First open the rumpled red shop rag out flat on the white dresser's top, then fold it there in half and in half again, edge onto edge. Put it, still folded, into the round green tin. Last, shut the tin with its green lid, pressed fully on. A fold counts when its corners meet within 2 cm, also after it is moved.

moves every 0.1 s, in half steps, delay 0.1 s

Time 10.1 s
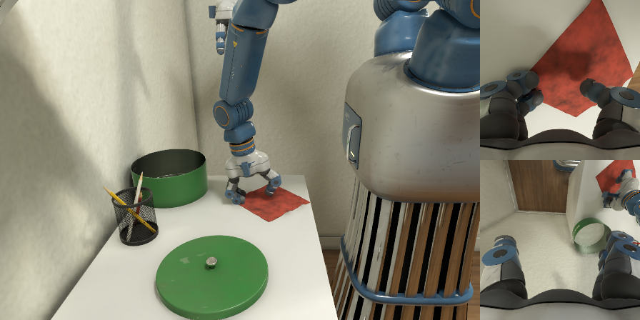C522 R491514496500600500492500400115t500428616i515570617m485570617e557424515 L502599436520598498598480492049t500537609i515465610m485466610e517479407

Li500495501
hold
hold
L502488499500502497500
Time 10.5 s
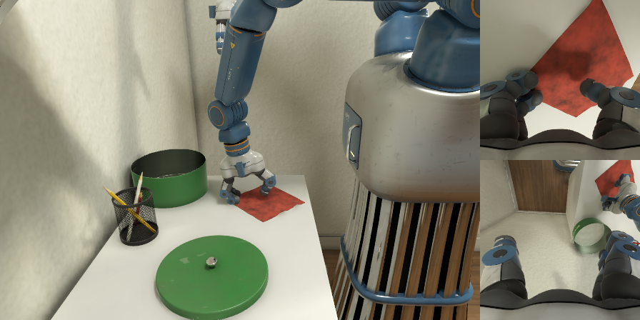C522 R491514496500600500492500400115t500428616i515570617m485570617e557424515 L500599436520598498598480492050t500537609i515464610m485465610e517480407

L503462500502506499500
L510448499505522503500i499500500m499499500
L519450497508544509500i500502500m500502499
L526460496509556513500i500503499m500503498e512448489
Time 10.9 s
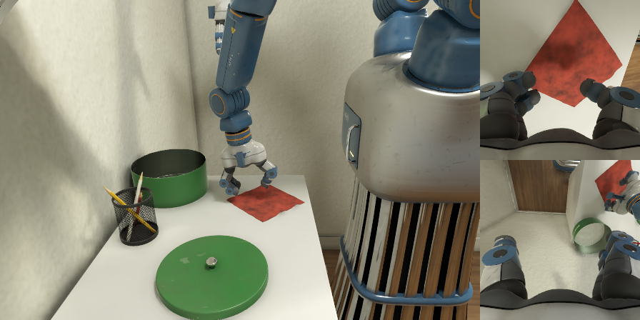C522 R491514496500600500492500400115t500428616i515570617m485570617e557424515 L502591435517598499596483480054t500537609i515461611m485461612e518473405

L526470496509560513500i500503499m500503499
L524474497508560515500
L526476496505560514500
L524478497502552511500
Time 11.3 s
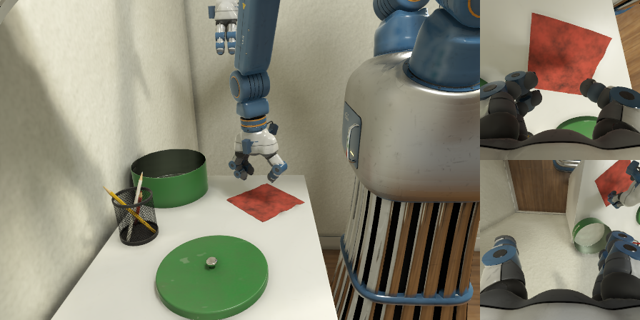C522 R491514496500600500492500400115t500428616i515570617m485570617e557424515 L507584434506600500578495438051t500537609i515464610m485464610e521462405

L517482498502540509500
L510490496501524504500
hold
hold
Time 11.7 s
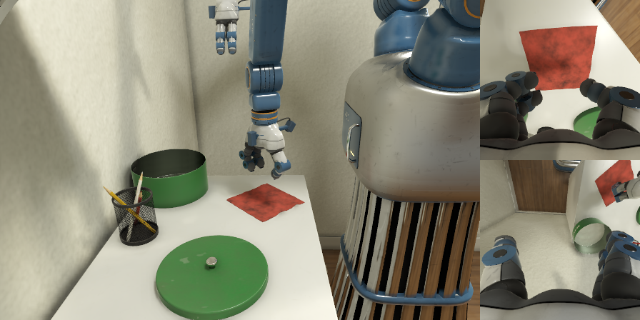C522 R491514496500600500492500400115t500428616i515570617m485570617e557424515 L511581434500600500559500420050t500537609i515464610m485464610e524455409

hold
L501504502t500501500i500499500
L500526500t500506504i500494504m500494504
L499552498e484542524
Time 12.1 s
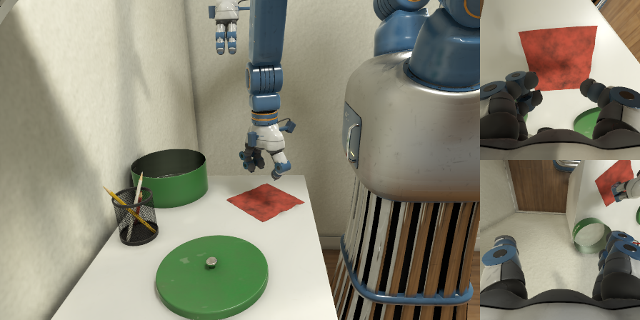C522 R491514496500600500492500400115t500428616i515570617m485570617e557424515 L511582434500600500560500420051t500537609i515464610m485464610e523455409

L499564498501500502500m500495503e484550536
L499564498503500503500e487548543
L499552498504498505500e491542535
L500538500504498505500e492534512
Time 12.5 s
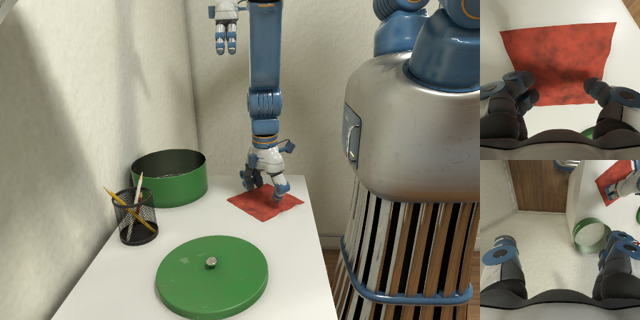C522 R491514496500600500492500400115t500428616i515570617m485570617e557424515 L510596433499600501560502420062t500543613i515459614m485459614e520466416

L500520500503500503500e494520500
L501508502501498502500e497510497
L511508509502480499500e495514470
L523508517503462500500e492522448
